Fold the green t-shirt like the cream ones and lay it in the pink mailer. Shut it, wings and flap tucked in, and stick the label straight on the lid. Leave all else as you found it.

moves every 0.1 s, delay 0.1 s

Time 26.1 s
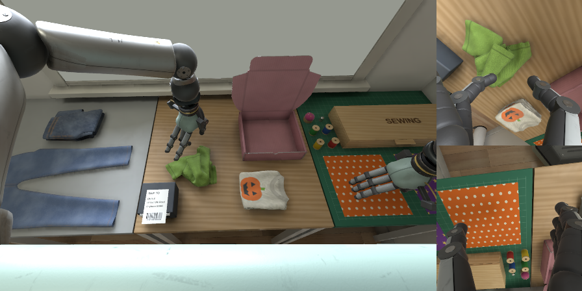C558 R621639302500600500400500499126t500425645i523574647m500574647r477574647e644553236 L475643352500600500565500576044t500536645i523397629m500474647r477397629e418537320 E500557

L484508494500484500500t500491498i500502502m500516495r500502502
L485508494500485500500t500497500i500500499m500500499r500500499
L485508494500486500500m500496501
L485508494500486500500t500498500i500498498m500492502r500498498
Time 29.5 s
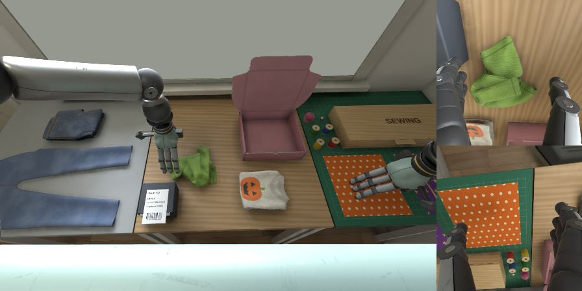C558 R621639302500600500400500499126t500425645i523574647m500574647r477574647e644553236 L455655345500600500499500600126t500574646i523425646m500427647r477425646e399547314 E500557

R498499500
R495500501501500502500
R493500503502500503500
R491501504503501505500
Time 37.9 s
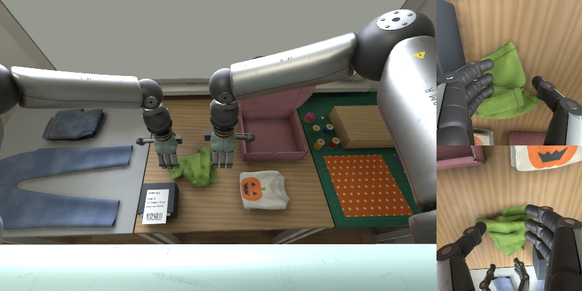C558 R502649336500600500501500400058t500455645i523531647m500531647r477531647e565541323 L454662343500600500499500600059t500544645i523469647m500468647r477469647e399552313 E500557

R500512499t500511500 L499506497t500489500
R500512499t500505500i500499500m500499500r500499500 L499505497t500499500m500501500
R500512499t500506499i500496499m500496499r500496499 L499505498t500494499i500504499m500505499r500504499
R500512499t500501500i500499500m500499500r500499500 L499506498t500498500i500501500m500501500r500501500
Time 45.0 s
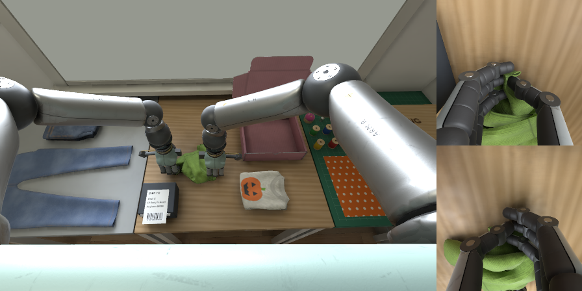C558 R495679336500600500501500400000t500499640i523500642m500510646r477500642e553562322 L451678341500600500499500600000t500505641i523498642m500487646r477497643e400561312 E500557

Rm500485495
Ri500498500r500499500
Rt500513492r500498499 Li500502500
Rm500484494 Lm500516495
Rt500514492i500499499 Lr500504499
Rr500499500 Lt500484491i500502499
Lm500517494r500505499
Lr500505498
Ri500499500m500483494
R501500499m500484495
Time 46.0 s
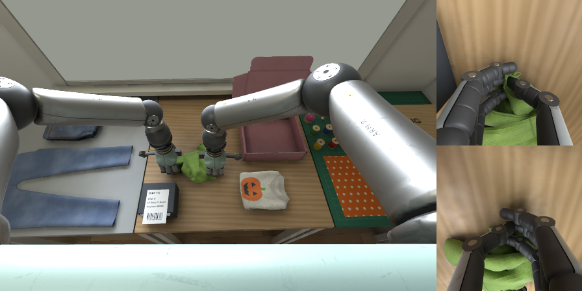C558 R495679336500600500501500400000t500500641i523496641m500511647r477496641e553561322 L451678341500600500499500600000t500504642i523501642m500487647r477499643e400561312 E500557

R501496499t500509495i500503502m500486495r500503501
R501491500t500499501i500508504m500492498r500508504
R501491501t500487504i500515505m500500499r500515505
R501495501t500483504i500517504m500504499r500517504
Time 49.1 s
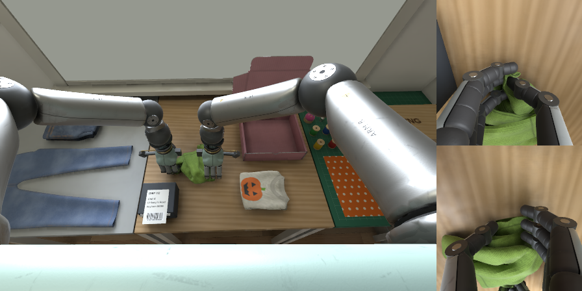C558 R493678336500600494501494400033t500474645i523525646m500525646r477525646e550562321 L451678341500600500499500600000t500504642i523502642m500487647r477500643e400561312 E500557

R500505499
hold
Rt500500501i500499500m500499500r500499500
Rt500501500
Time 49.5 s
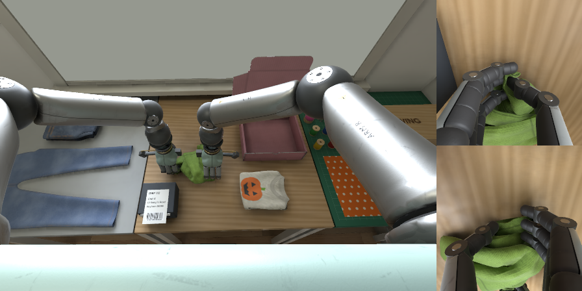C558 R492679337500600495501495400033t500475644i523525646m500525646r477525646e550563322 L451678341500600500499500600000t500504642i523502642m500487647r477500643e400561312 E500557

Rt500505499i500497499m500497499r500497499
Rt500510498i500495499m500495499r500494499
Rt500512497i500494499m500494499r500493499
Rt500516495i500491498m500491498r500491498
Rt500511496r500492498
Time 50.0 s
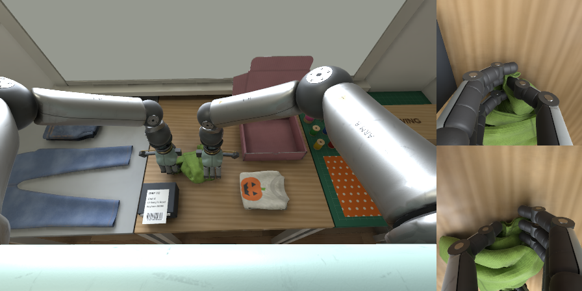C558 R492679336500600494501494400020t500482643i523520646m500521646r477521645e550563321 L451678341500600500499500600000t500504642i523502642m500487647r477500643e400561312 E500557

Rt500505499m500495500r500495500
Rt500498502i500499501m500499501r500498501
Rt500496503
Rt500496503
R501501500t500500501i500498500m500499500r500499501
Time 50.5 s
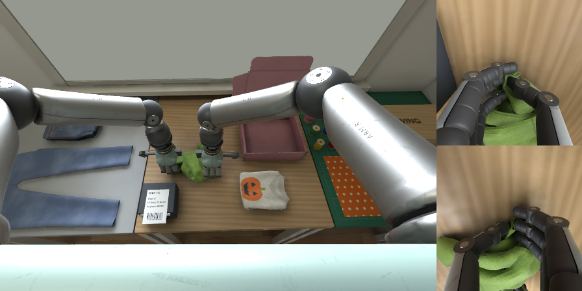C558 R492679336500600494501494400007t500489642i523514645m500514645r477514645e550563321 L451678341500600500499500600000t500504642i523502642m500487647r477501643e400561312 E500557

hold
Rt500506498i500496499m500496499r500496499
Rt500510496i500494499m500494499r500493499
Rt500515492i500491497m500491497r500491497
Rt500514493i500492497m500491497r500491498
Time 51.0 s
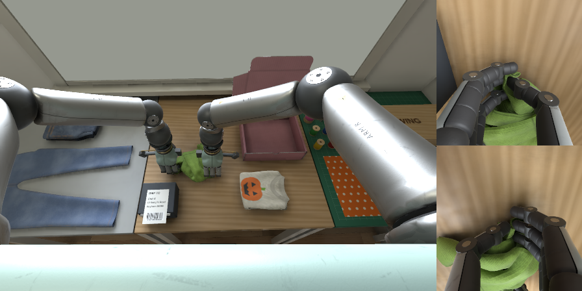C558 R492679336500600494501494400001t500494641i523509644m500512645r477510644e550563321 L451678341500600500499500600000t500504642i523502642m500487647r477501643e400561312 E500557

Rt500513493i500493498m500489497r500493498
Rt500513493
Rt500513493m500487496r500495498
Rt500513493i500498500r500496499
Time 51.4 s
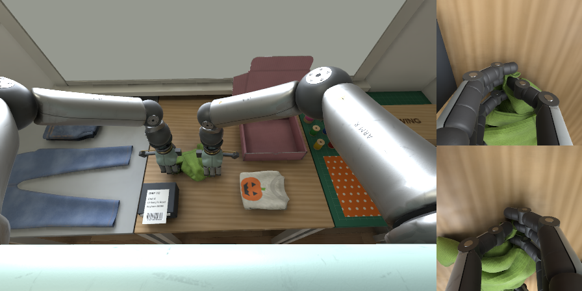C558 R492679336500600494501494400000t500496640i523501642m500513645r477504643e550563321 L451678341500600500499500600000t500504642i523502642m500487647r477501643e400561312 E500557

Rr500496499
Rt500513493m500486496
Ri500499500
Rt500513493m500485495r500497499
Ri500499499r500497499
Rt500514492i500499499
Rm500484495
Ri500499500
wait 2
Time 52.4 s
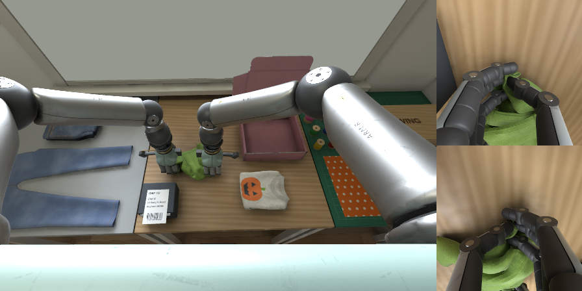C558 R492679337500600494501494400000t500498640i523498641m500513646r477500642e549563321 L451678341500600500499500600000t500504642i523502642m500487647r477501643e400561312 E500557

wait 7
R501494499501500500500 L500493500
R502486500 L499485500
R502481502502500500500m500483494r500498500e503486503 L499481501
R502480502502500500500i500499500e505484502 L499481500m500519493
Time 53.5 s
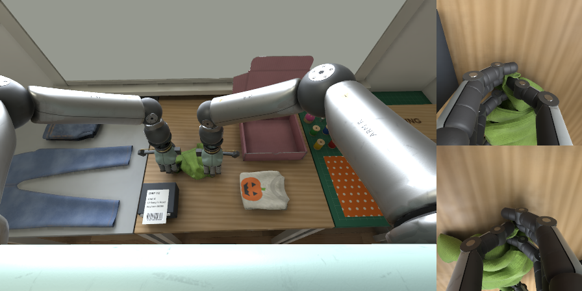C558 R493676336500600495501495400000t500499640i523498641m500514647r477499642e551561321 L451675341500600500499500600000t500504642i523503642m500486647r477502642e399559311 E500557

R503480501502500500500t500513493m500482493e506487502 L499480501
R503480502502500500500r500498499e504486502 L499479502i500501499
R503479504502500500500m500481493e503486502 L499479502
R502478504502500500500t500513492i500499500r500498499 L499479502
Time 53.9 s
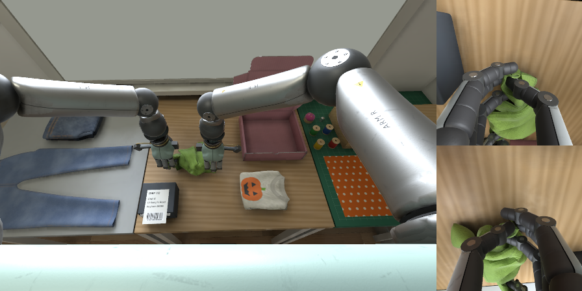C558 R493668338500600498501498400000t500500640i523497641m500515647r477498642e553554323 L450667342500600500499500600000t500503641i523503642m500486648r477503642e397555311 E500557

R503477504 L497478503i500501500e498484500
R504477505t500513492m500480493 L497477504e498485500
R504476507i500499500r500499500 L497476505e498487500
R505476508 L496476505t500484491
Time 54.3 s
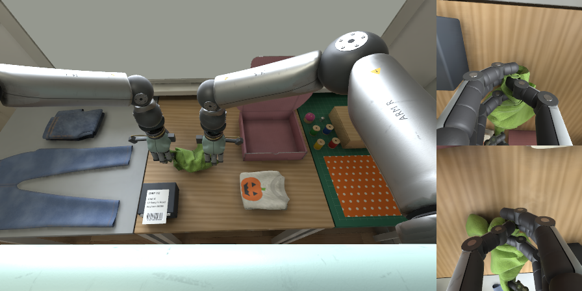C558 R494658341500600500501500400000t500500640i523497641m500515648r477497641e556547323 L449657343500600500499500600000t500503641i523503641m500486648r477503642e395548310 E500557

R505474509t500513492r500499500 L495474507
R506475510i500499500m500479492 L494475507
R506473511t500514492 L494473509t500484490m500521492r500502499
R506474512 L494474509i500501500
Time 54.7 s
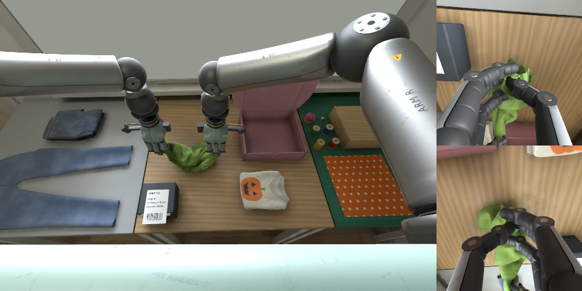C558 R496649344500600500501500400000t500500640i523496641m500515648r477496641e558541323 L447649346500600500499500600000t500502642i523504641m500485648r477503642e393542309 E500557

R507474512r500499500 L494473509
R507473512i500499500m500478492 L494473509
R506472512t500514491 L494473510e502482499
R506473511 L495473509e506476500
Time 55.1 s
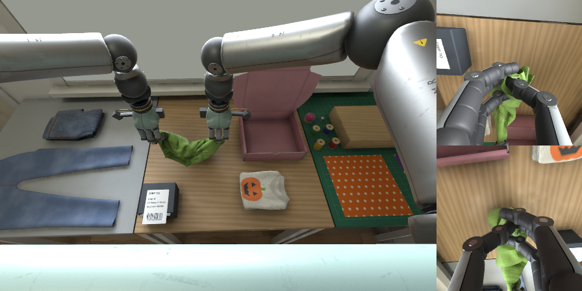C558 R499637351500600500501500400000t500501641i523495641m500516648r477495641e561534322 L443636351501600500499500600000t500502642i523504641m500485648r477503642e391537307 E500557

R506473511m500477491 L496473509e507477500
R506474509501500500500r500499500 L496474508
R504475508503500501500 L497474507503500501500
R504475507506500500500 L497475506507500501500
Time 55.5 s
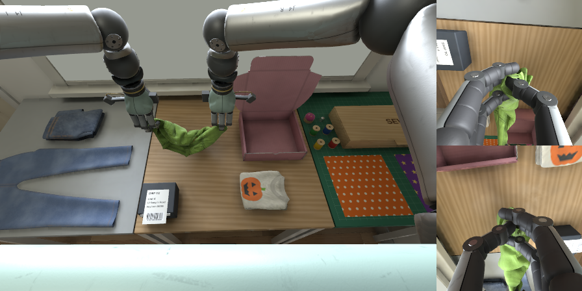C558 R501625356500600500501500400000t500501641i523495641m500515649r477495641e562527321 L441625355501600500499500600000t500502642i523504641m500485648r477503642e392527306 E500557

R504475506508500500500i500499500 L498476505508500500500
R503475505509500500500e506483495 L498476504509500500500
R503478504509500500500t500515491e505484495 L498478504509500500500
R503479504508500500500 L498478505509500500500
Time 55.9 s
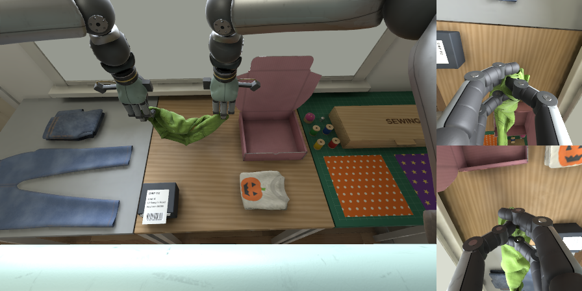C558 R502615359500599511501511401000t500501641i523494641m500515649r477494641e565520319 L439614358500599511499489599000t500502642i523504641m500485648r477503642e388523302 E500557

R503479504508500500500 L499480504508500500500
R503480504508500500500r500499500 L499481504508500500500
R503481504508500500500m500476491e503484493 L499481503507500500500
R503481503507500500500e500479491 L500481503507500500500
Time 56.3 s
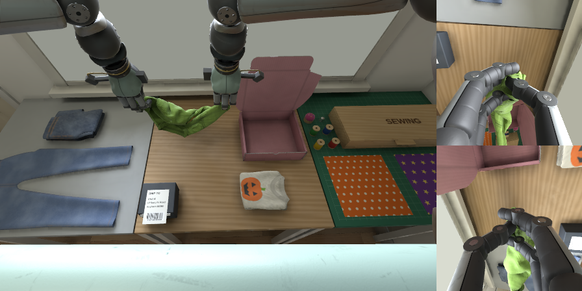C558 R503606362500597523501523403000t500501641i523494641m500516649r477494641e568515317 L438606361500597524499476597000t500502642i523504641m500485648r477503642e384520298 E500557

R502481502507500500500e501483492 L500482503507500501500
R502483502507500500500e502489494 L500483503507500501500
R502490501i500499500 L501490501504500500500t500484490
L501496500
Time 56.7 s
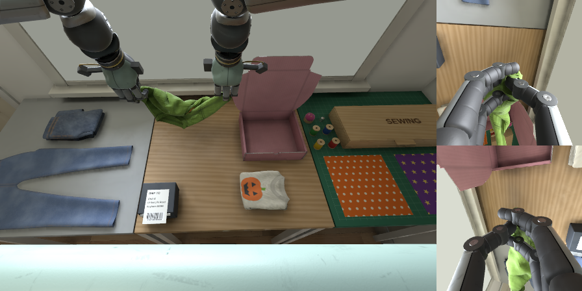C558 R504598364500594533502533406000t500502641i523494641m500516649r477493641e569507313 L438598363500594533499467594000t500502642i523504641m500485648r477503642e382517295 E500557

Lr500502499
Rt500515491
hold
hold
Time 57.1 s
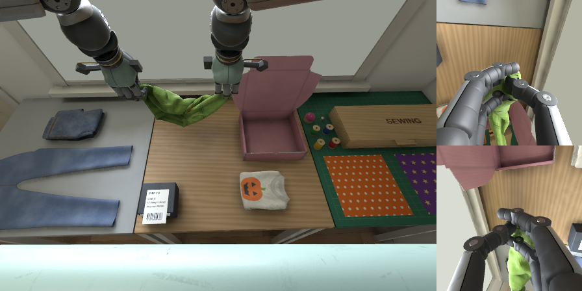C558 R504598364500594534501534406000t500502641i523493641m500516649r477493641e569506313 L438597363500594534499466594000t500502641i523504641m500485648r477503642e382517294 E500557

Rm500475490r500499499 L502498498
R501499497t500515490 L503498498
L503499498
hold
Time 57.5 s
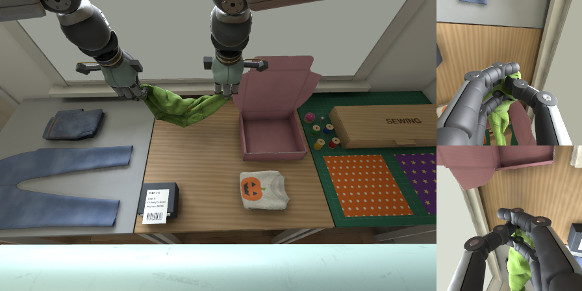C558 R504597364500594534501534406000t500502641i523493641m500516649r477493641e569506313 L438597363500594534499466594000t500502641i523504641m500485648r477503642e382517294 E500557

hold
hold
hold
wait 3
R502496497502500501500 L499496497502500500500
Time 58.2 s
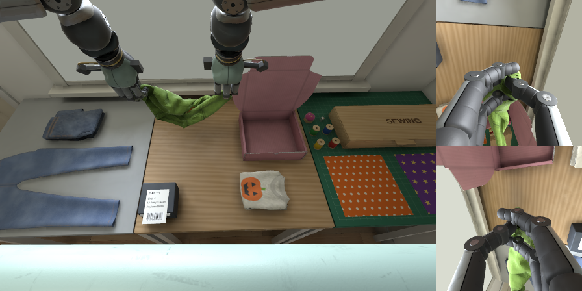C558 R504597364500594534501534406000t500502641i523493641m500516649r477493640e569506313 L438597363500594534499466594000t500502641i523504641m500485648r477503642e382517294 E500557

R503494496504500501500 L496493496504500500500
R504492494505500500500 L495492494505500500500
R504491494506500500500 L495492493506500500500
R504490494506500500500 L494491494506500500500
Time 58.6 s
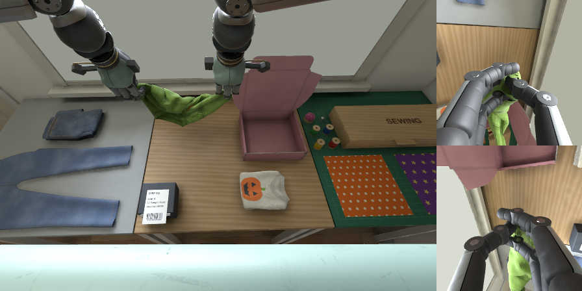C558 R504596363499592538501538408000t500502641i523493641m500516649r477493640e571505312 L437595362500592538499462592000t500502641i523504641m500485648r477503642e379517291 E500557

R504491494506501500500 L493490495506500500500
R505491494507500500500 L493490494507500500500
R505490494507500500500 L493490493507500500500
R504490493506500500500 L494490494506500500500e492499488
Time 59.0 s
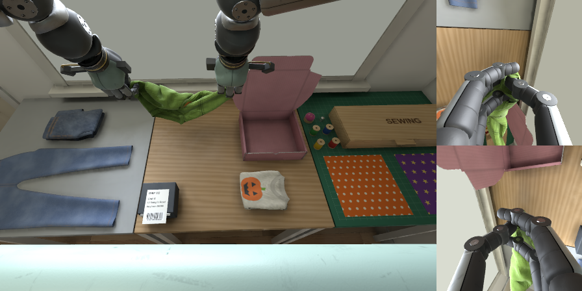C558 R506592361499588547501547412000t500502641i523493641m500516649r477493640e573502310 L434592360500588547499453588000t500502641i523504641m500485648r477504642e374518286 E500557

R504492494505500500500 L494491495506500501500
R504493495505500500500 L495493495505500501500
R504494496505500500500 L496494495504500500500
L498495497
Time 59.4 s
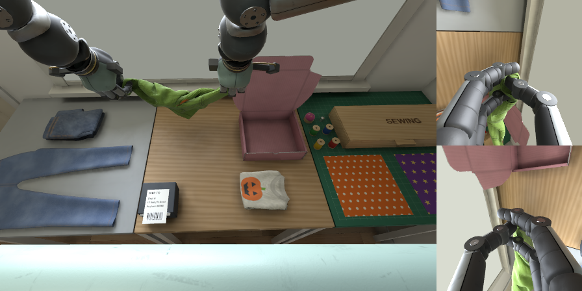C558 R507588359499584554501554416000t500502641i523493641m500516649r477493640e575500308 L431588358500584555499445584000t500501641i523504641m500485648r477504642e370518281 E500557

hold
R501499499 L501499499
hold
hold
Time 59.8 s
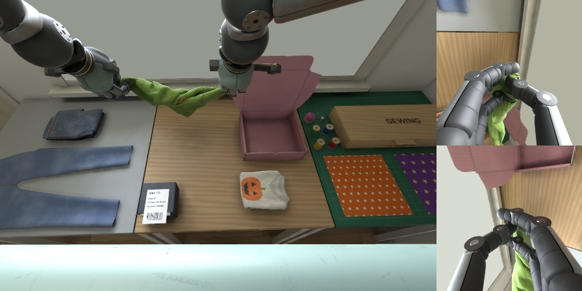C558 R508587359499583556501556417000t500502641i523493641m500516649r477493640e575499308 L430587358500583556499444583000t500501641i523504641m500485648r477504642e369519279 E500557

R501499498
hold
hold
hold
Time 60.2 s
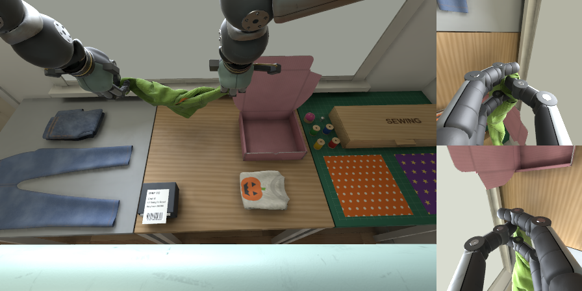C558 R507587359499583556501556417000t500502641i523493641m500516649r477493640e575499308 L430587358500583556499444583000t500501641i523504641m500485648r477504642e369519279 E500557

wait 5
R501502497496500500500 L502502497496500500500
R501506495491500500500 L502505495492500500500
R502508494489500500500 L503507495489500500500
R502508494488500500500 L504507494488500500500e511490511
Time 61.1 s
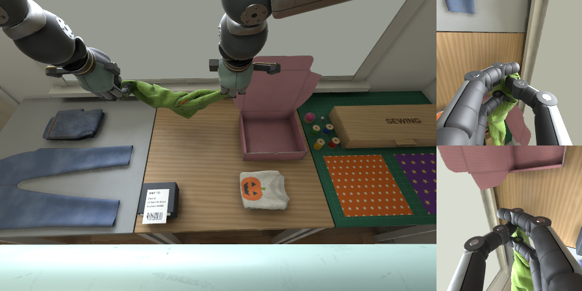C558 R507589358500587549501549413000t500502641i523493641m500516649r477493640e575500309 L430589357500587549499451587000t500501641i523504641m500485648r477504642e370518281 E500557

R501507494488500501500 L503507493488500500500e513486510
R501508493487500501500 L503508493487500500500e514488512
R501509492486500500500 L504509492486500500500e517489514
R501510492485500500500 L504510492485500500500e519488515
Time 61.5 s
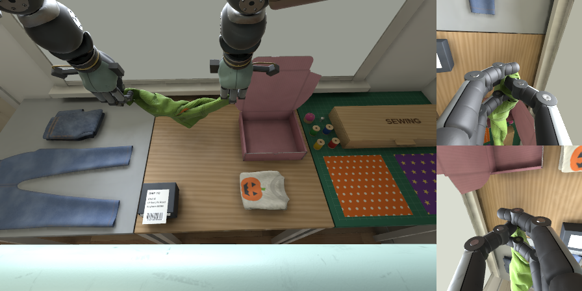C558 R508594355499595532501532405000t500502641i523493641m500516650r477493640e575503310 L431594354500595532499468595000t500501641i523504641m500485649r477504642e375514285 E500557

R501511492484500500500e491508506 L503511493484500500500e519492517
R501512493484500500500e487504505 L503511493484500500500e519497519
R501512492483500500500e485502504 L503512491483500500500e521500521
R501512492483500500500e484506505 L503512491483500500500e524497521
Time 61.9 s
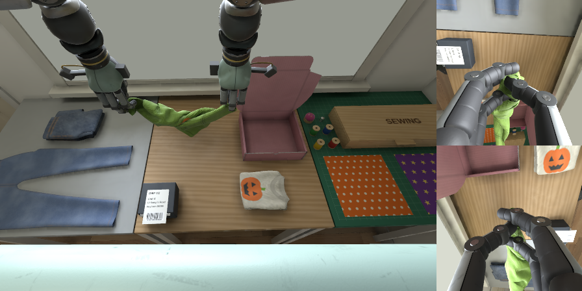C558 R508599351500600508501508400000t500502641i523493641m500516650r477493640e572506312 L432599350500600508499492600000t500501641i523504641m500484649r477504642e382510291 E500557

R501511492484499500500 L504511491484500500500e527495520
R502512491484499500500 L504511492484500500500e528498521
R502512492484500500500 L504512492484500500500e530500522
R501511492484500500500e477511507 L504511492484500500500e531500520
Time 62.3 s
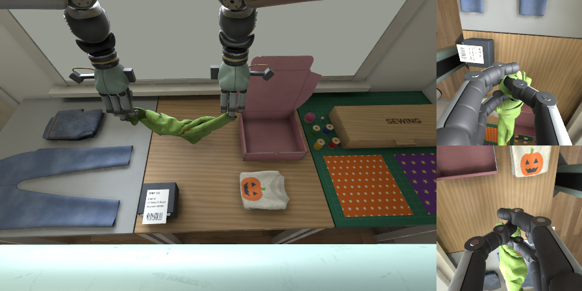C558 R508604348500599483501483401000t500503641i523493641m500516650r477493640e566509315 L433604347501599483499517599000t500501641i523504641m500484649r477504642e392509299 E500557

R501511492486500500500e475507504 L503510492486500500500m500523491e530504520
R501510493487500500500e475509504 L502510493487500500500e528508519
R501509493488500500500 L502509493488500500500e530508519
R501509494488500500500 L503508493488500501500e532507517
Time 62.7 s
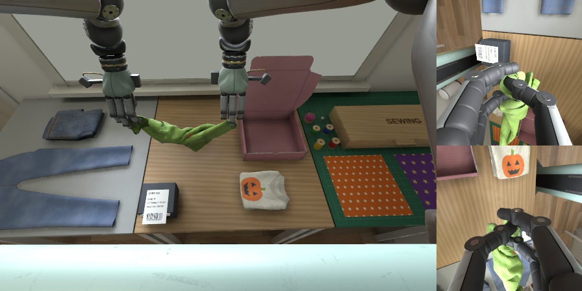C558 R508609344501592462501462408000t500503641i523493641m500517650r477493640e557513317 L434609343501593462499538593000t500500641i523504641m500484649r477504641e404510307 E500557

R501508494489500500500 L503508493489500501500i500501500e531508515
R501507494490500500500 L503507494490500500500
R501504495 L502503496
L501501497498500500500
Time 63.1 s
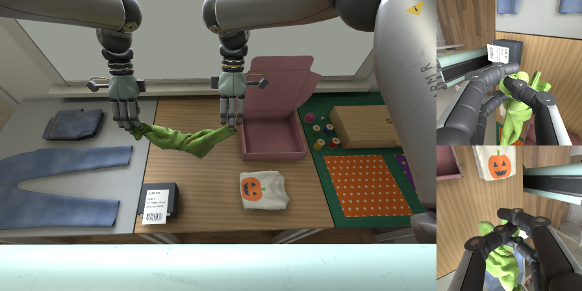C558 R508612342501585448501448415000t500503641i523493641m500517650r477493640e546518318 L435612341501586448499552586000t500500641i523505641m500484649r477504641e416513312 E500557

R501499497500500500500
hold
hold
hold
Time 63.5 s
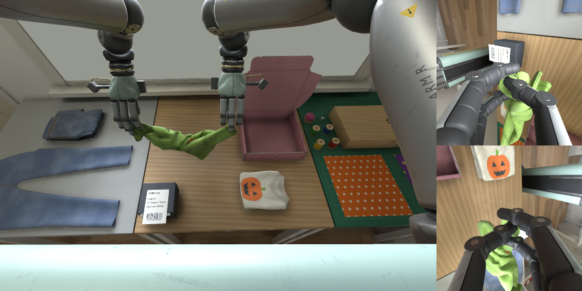C558 R508612342501585448501448415000t500503641i523493641m500517650r477493640e546519318 L435612341501585448499552585000t500500641i523505641m500484649r477504641e417514313 E500557

hold
L501499499
hold
hold
hold
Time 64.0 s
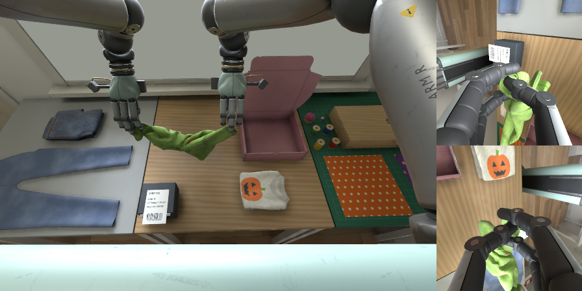C558 R508612342501585448501448415000t500503641i523493641m500517650r477493640e545519318 L435612341501585448499552585000t500500641i523505641m500484649r477504641e417514313 E500557

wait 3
R497505490503500500500 L497505491503500500500
R493510483505500500500 L493510484506500500500
R491512482507500500500 L492511482508500500500
R491512484507500500500 L492512483508500500500
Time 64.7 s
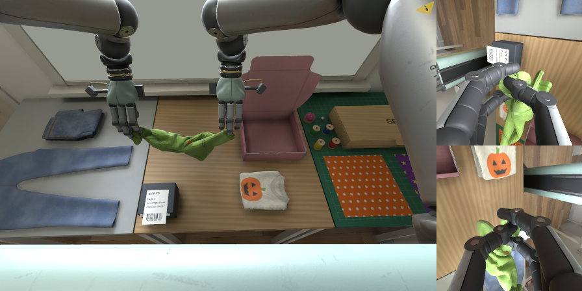C558 R506615339501587451501451413000t500503641i523493641m500517650r477493640e551519318 L433615338501587451499549587000t500500641i523505641m500484649r477504641e409514311 E500557

R492513487507500500500 L494513486507500500500
R494514490507500501500 L496514490507500500500
R496515493507501501500 L498515495507500500500
R499516496506501500500 L500516498505500500500e488513498
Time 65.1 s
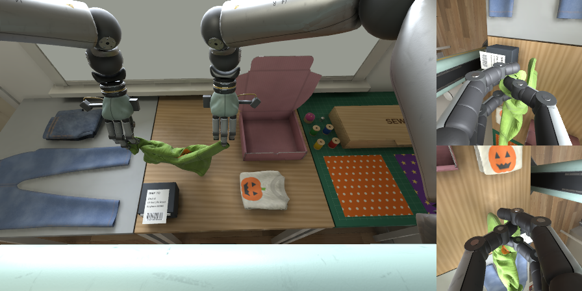C558 R502621334501592461501461408000t500503641i523493641m500517650r477493640e558522320 L431621333501592461499539592000t500500641i523505641m500484649r477504641e397515305 E500557

R501518501503500500500 L501518501503500500500e494519504
R501519506 L500519506
R501522511 L500521511
R501522514 L501522514
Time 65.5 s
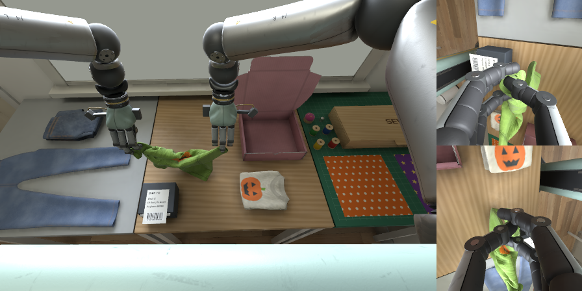C558 R502629335501594465501465406000t500503641i523493641m500517650r477493640e558527321 L430630334500594466499534594000t500500641i523505641m500484649r477504641e394522306 E500557

R502523516 L502523515e512524513
R501523517501500500500 L502523516501500500500e511526512
R501523517504500500500 L501522516503500500500r500502500
R501522516506500500500 L501521517506500500500e505519506
